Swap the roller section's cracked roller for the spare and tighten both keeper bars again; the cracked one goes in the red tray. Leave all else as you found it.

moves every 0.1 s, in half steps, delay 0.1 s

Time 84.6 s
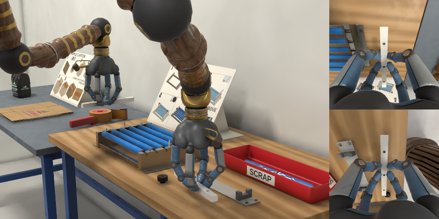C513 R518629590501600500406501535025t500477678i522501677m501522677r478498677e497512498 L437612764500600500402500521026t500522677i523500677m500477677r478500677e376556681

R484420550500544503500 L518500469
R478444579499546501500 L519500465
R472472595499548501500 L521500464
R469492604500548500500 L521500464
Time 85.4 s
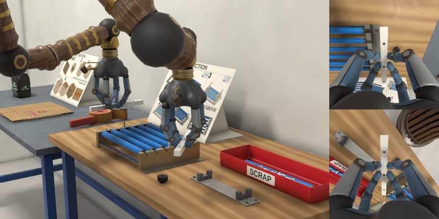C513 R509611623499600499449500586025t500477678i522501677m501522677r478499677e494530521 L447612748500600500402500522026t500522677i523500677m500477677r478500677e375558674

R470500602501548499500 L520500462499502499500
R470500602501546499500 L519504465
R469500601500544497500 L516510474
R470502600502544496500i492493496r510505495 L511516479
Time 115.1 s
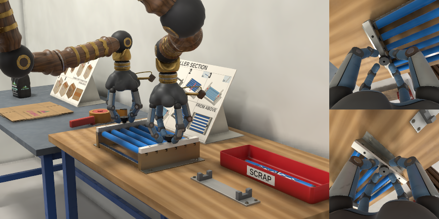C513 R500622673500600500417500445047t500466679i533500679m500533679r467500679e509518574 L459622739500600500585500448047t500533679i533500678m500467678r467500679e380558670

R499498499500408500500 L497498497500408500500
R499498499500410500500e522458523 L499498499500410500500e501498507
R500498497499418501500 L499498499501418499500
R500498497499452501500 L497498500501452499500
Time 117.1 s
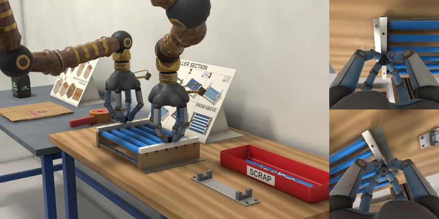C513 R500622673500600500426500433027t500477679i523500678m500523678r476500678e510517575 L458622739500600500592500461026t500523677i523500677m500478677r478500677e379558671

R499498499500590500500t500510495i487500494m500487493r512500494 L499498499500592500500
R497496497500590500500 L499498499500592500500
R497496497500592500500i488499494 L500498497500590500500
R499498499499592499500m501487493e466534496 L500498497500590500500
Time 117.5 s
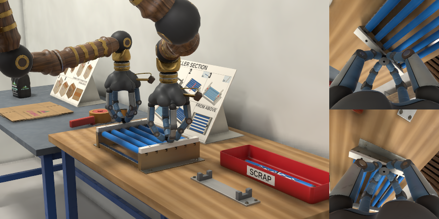C513 R500622673499600500400499498025t500478678i522500678m499523678r477500678e502526571 L458622739500600500544500410026t500523677i523500677m500478677r478500677e379558671

R499498499499592499500 L500498497500592500500
R499496499500590497500 L500498497500592500500
R499496499501590499500 L500498497500592500500
R499498499500592500500e463530502 L500498497500590500500
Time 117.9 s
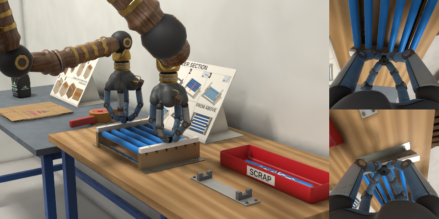C513 R500622673500600500418500557025t500478678i522500678m500523678r477500678e496532570 L458622739500600500483500401026t500523677i523500677m500477677r478500677e379558671

R499498499500592500500 L499498496500590500500
R499496499499590499500 L499498496500592500500
R499496499500590497500 L499498496500592500500
R499498499501592499500e462522506 L499498496500592500500
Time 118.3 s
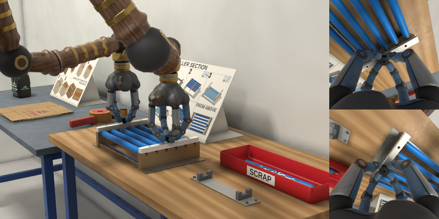C513 R500623673499600499483500599025t500478678i522500678m500523678r477500677e484542570 L458622739500600500418500443026t500523677i523500677m500477677r478500677e378558672

R497496497500592500500 L499498496500590500500
R500496497499590499500 L499498496500590500500
R500496497500590497500 L499498496500592500500
R497496497501592499500e470514509 L499498496500592500500
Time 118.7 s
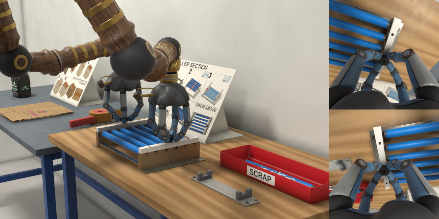C513 R500623673499600499551501586025t500478678i523500678m500523678r477500677e475546572 L458622740500600500401500510026t500523677i523500677m500478677r478500677e378557672

R497496497501592499500 L497498497500592500500
R500498497500590500500 L497498497500590500500
R500496497500590500500 L499498496500590500500
R497496497499592499500 L499498496500592500500
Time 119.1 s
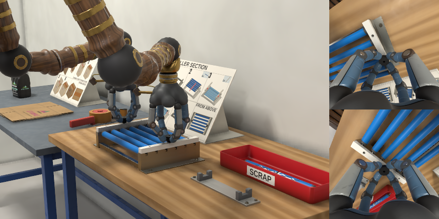C513 R500623673499600500592501540025t500477678i523500678m500523678r477500677e469549573 L458622739500600500425500566026t500523677i523500677m500478677r478500677e377557673

R497496497500592497500r511501495e483506511 L497498497500592500500i490499495r511500494
R499496496500590497500 L497498497500590500500
R499496496500590500500 L497498497501590499500
R500496497500592500500 L497498497501592499500
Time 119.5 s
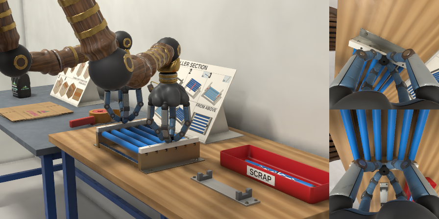C513 R500623673500600500593500462025t500477678i523500678m500523678r477500678e462551576 L458622739500600499495501600026t500523677i523499677m500478677r478500677e377557673

R497498497501592499500 L499498496500592500500
R497496497500592497500e490502507 L499498499500590500500
R500496497499580499500 L499498499501580499500
R500498497500544500500 L499498496501544499500
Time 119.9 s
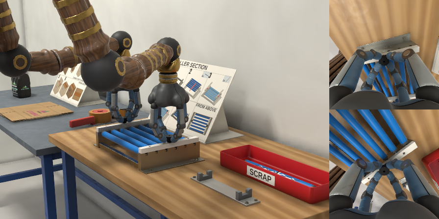C513 R500623673500600500553500415025t500477678i523500678m500523678r477500678e459552577 L458622739500600499554500584026t500523677i523499677m500478677r478500677e377557674

L497498497500512500500
Rt500507496i491500495m500491496r508500496
Rt500506497i492500496m500492497r506500497
Rt500504498i495500498m500495498r504500498 Lt500496498i493500497m500507497r507499497
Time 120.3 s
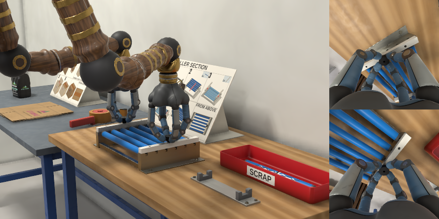C513 R500623673500600500535500406026t500477678i523500678m500523678r477500678e459552577 L458622739500600499570500572026t500523677i523500677m500478677r478500677e377557674

R499496496t500501499i499500499m500498499r501500499 Lt500499499i498500499m500502499r502500499
R499496496500498500500t500499500i501500500m500500499r500501500 L500496497501498501500t500501500i501500500m500499500r499500500
Ri501500500m500501500r499500500 Lt500501500i502500500m500498500r499500500
R499498499500486500500t500499500i501500500m500502500r498500500 L499498499500486500500t500502500i502500500m500498500r498500500
R499498499500452500500t500498500i502500500m500503500r497500500 L499498499500452500500t500502500i502500500m500498500r498500500
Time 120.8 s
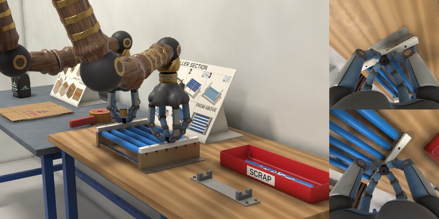C513 R500622673500600500538500407029t500475679i525500678m500524678r475500678e459552577 L458622739500600500568500573029t500525678i525500677m500476677r476500678e377557674

R497498497500420500500t500493500i507500500m500507500r493500500 L500498497500420500500t500506500i506500500m500494500r493500500
R499498496500410500500t500492500i508500500m500508500r493500500 L500498497500410500500t500507501i507500501m500493501r492500501
R500498497500408500500r494500501e527492494 L500498497500410500500m500493501
R501498499501408501500 L499498499500408500500t500503501i504500501
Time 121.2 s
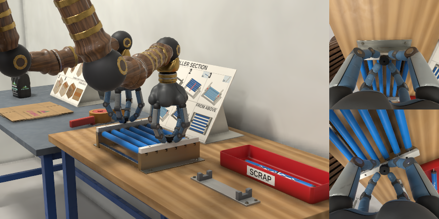C513 R500622673500600499583499444043t500468679i531500678m500531678r469500678e461552576 L458622739500600500515500599042t500531678i530500678m500470678r469500678e377557674

R500498497501410501500i502500501m500502501 L499498499500408500500m500497501
R497498497500410500500r499500500 L499498499500410500500i502500501
R499498499500408500500e534486495 L499498496500410500500
R500498497500408500500 L499498496500408500500t500501500r499500500
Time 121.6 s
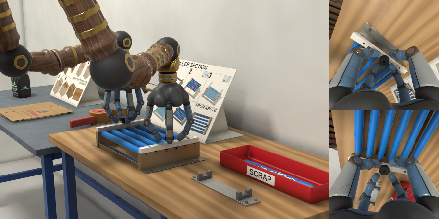C513 R500622673500600500598500521047t500467679i534500679m500534679r467500679e467550574 L458622739500600500440501580047t500533679i533500679m500467679r467500678e378557673

R500500497500410500500 L499498499500408500500
R499498499499410501500e540482496 L500498497500410500500
R499498496499410501500 L499498499500410500500
R502498496500410500500 L499498499500410500500
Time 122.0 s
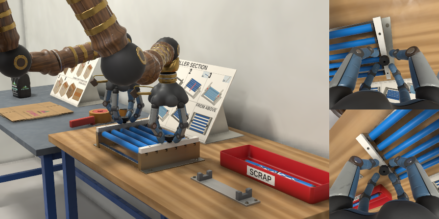C513 R500622673501600500567500574047t500467679i534500679m500534679r467500679e472547572 L458622739500600500404500530048t500534679i534500679m500467679r466500678e378558672

R499498499501408501500e545476496 L499498499500408500500
R499498499500408503500 L499498499500408500500
R500498497499410501500 L500498497500410500500
R499498499500410500500 L499498499500410500500
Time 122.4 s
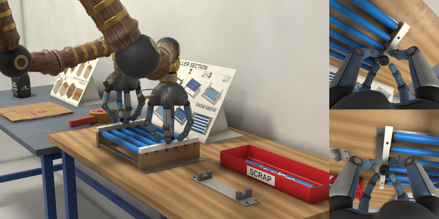C513 R500623673500600500503500600047t500467679i534500679m500534679r467500679e481543570 L458622739500600500408500460048t500534679i534500679m500467679r466500678e378558672

R500496497500410500500e548468501 L499498499500410500500
R499496499501408501500 L500498497499410499500
R500498497500408503500 L499498499499408499500
R497498497499410501500 L497498497500408500500
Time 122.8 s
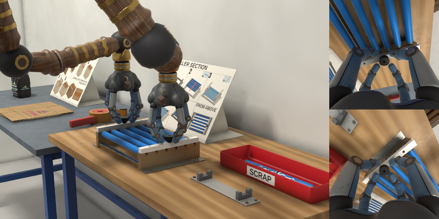C513 R500622673500600500430500571047t500467679i534500679m500534679r467500679e493535570 L458622739500600500465500407048t500534679i534500679m500467679r466500678e379558671

R499498499500410500500e545460510 L499498499500410500500
R499498499501410501500 L499498499500410500500
R500496497501410501500 L499498499500408500500
R499498499500408500500 L499498499500408500500
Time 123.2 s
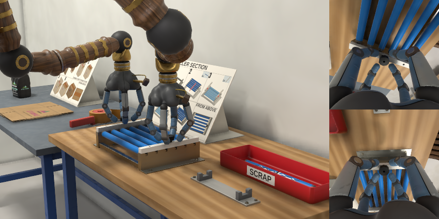C513 R500622673500600500402500518047t500467679i534500679m500534679r467500679e500529571 L458622739500600500525500403048t500534679i534500679m500467679r466500678e379558671

R499498499500408500500 L499498499500410500500
R499498499499410501500 L497498497500410500500
R499496499499410501500e532456519 L497498497500410500500
R499498499501410501500 L499498499500410500500
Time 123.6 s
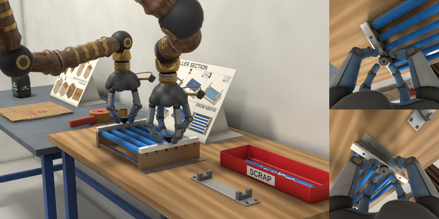C513 R500622673500600499419500442047t500467679i534500679m500534679r467500679e509518575 L458622739500600499587500451048t500534679i534500679m500467679r466500678e380558671

R499498499501410501500 L499498499500410500500
R497498497500408500500 L499498499500408500500
R499496499500408500500 L499498499500408500500
R500498497501424501500 L499498499501424501500
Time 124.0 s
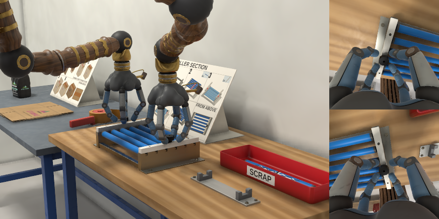C513 R500623673501600500468500405047t500467679i534500679m500534679r467500679e513512578 L459622739500600499599500511048t500534679i534500679m500467679r466500678e380558670

R500498497500460503500 L499498499501460501500
L499498496501490499500
hold
hold
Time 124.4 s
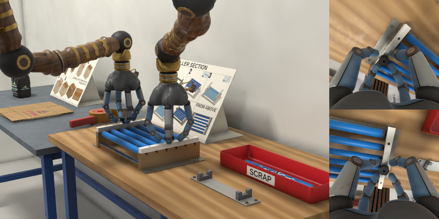C513 R500622673499600500495500400047t500467679i534500679m500534679r467500679e515508579 L458622739500600500593500537048t500534679i534500679m500467679r466500678e380558670

Rt500504500i495500500m500495500r504500500 Lt500496500i496500500m500504500r504500500
R499498499501502499500t500510500i489500500m500489500r510500500 L500498500500502500500t500490500i490500500m500510500r509500500
Rt500501500i497500499m500497499r502500500 Lt500489500i489500500m500511500r511500500
R499500499500502500500t500505498i491500496m500492496r508500497e500496508 L499498499500502500500t500498499i496500498m500504498r504500499
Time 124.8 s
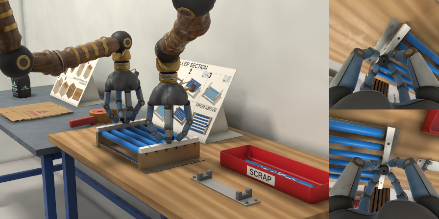C513 R500622673500600500494500400035t500473679i528500680m500528680r472500679e515508579 L459622739500600500593500536036t500528679i528500679m500472679r471500679e380558670

Rt500504500i495500500m500496500r503500500 Lt500495497i490500496m500509496r509500496
R499498499500510500500t500504501i497500501m500497501 L497500497500510500500t500497500i497500500m500503500r503500500
R497498497500542500500t500503501i501500502m500498502r502500502 L499498499500542500500t500496500i495500499m500505499r504500499
R497498497500578500500t500501499i498500499m500498499r501500499 L499498499500576500500t500494498i491500496m500509496r509499496
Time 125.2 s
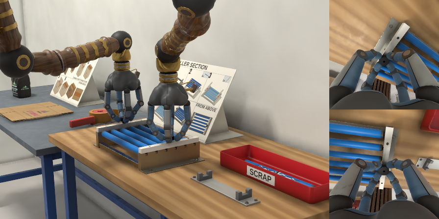C513 R500622673500600500485500401029t500476679i524500679m500524679r475500679e516507579 L458622739500600500596500528027t500523678i523500679m499477678r477501678e380558670

R499500499500592500500t500504497i493500496m500494496r506500496 L499500499500592500500t500491495i486501492m501514492r514499492
R500500497499592499500t500507496i486501493m500489494r511500494 L499500499500594500500r513499493
R499498499499592499500t500509496i486501493m500487493r513500494 L497498497500592500500
R499496499501592499500t500508496r512500494e476532489 L497498497500590500500t500493496r512498494
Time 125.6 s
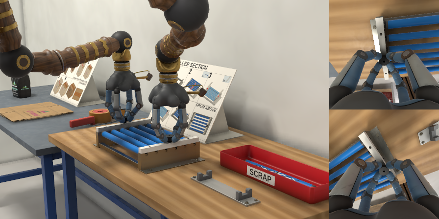C513 R500623673500600499426499433026t500477678i522500678m500522678r477500678e511516576 L458622739500600500592500460024t500522678i522499678m499478677r478501677e380558670

R497496497501590499500 L499498499500590500500
R497498497500590500500 L500498497500592500500m502512494
R499496499500592500500 L497498497500592500500
R499496499499592499500 L497498497500592500500
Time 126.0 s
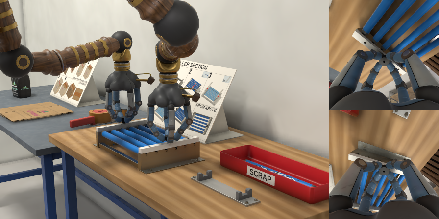C513 R500623673499600500400499507025t500478678i522500678m500522678r477500678e502526571 L458622739500600500536500407025t500522678i522499678m499478677r478501677e379557671

R499498499499590499500 L499498499500592500500
R497498497500590500500 L499498499500590500500
R497496497501592499500e465530498 L499498499500590500500
R497496497499592499500 L499498499500592500500
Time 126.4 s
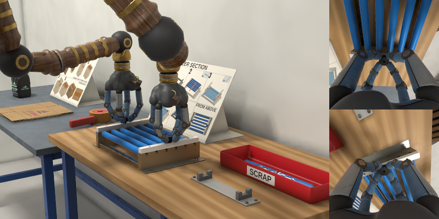C513 R500623673499600500429500570025t500478678i522500678m500522678r477500678e494534570 L458622739500600500466500406025t500522678i522499678m500478678r478501677e379557671

R499498499499590499500 L499498499500592500500
R499496499500590500500 L497498497500590500500
R497496497501592499500 L497498497500590500500
R497498497500592497500e463524507 L499498499500592500500
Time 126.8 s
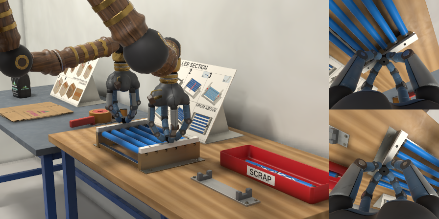C513 R500623673499600500492500600025t500478678i522500678m500522678r477500677e483542570 L458622739500600500413500450025t500522677i522499678m500478678r478501677e378557672

R499496499499590499500 L499498499500592500500
R500496497500590500500 L500498497500590500500
R499496496501592499500 L499498499500590500500
R497496497499592499500e471512510 L497498497500592500500
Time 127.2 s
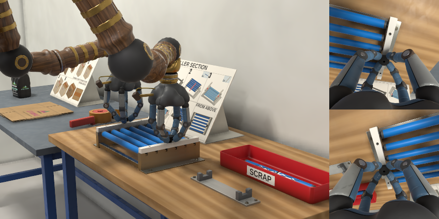C513 R500623673499600500559500581025t500478678i522500678m500522678r478500677e474547572 L458622740500600500402500519025t500522677i522499678m500478678r478501677e378557672

R499496499499590499500 L497498497501592499500
R499498499500590500500 L499498499501590499500
R499496496501592499500 L499498499500590500500i487502493r511497494
R497496497500592497500i486500493m499488494r510500495e480506511 L500498497500592500500
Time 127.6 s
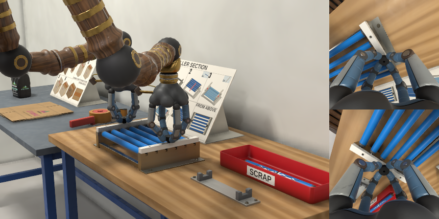C513 R500623673499600500595501531025t500478678i522500678m500522678r478500677e469549573 L458622739500600500431500572025t500522677i522499678m500478678r478501677e378558672

R499496499499590499500 L499498499500592500500
R499496496500590500500 L497498497503592500500
R499496496501592499500 L497498497501592499500
R497496497500592500500 L497498497500590500500
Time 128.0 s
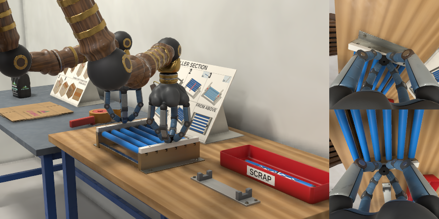C513 R500623673499600500592500462025t500477678i522499678m500522678r478500677e463551575 L458622739500600500495500600025t500522677i522500677m500478678r478500677e377557673

R497496497500590500500e493502510 L500498497500590500500
R497496497499590499500 L500498497500592500500
R497496497499580499500 L499498496501580499500
R497496497501544499500 L497498497501544499500
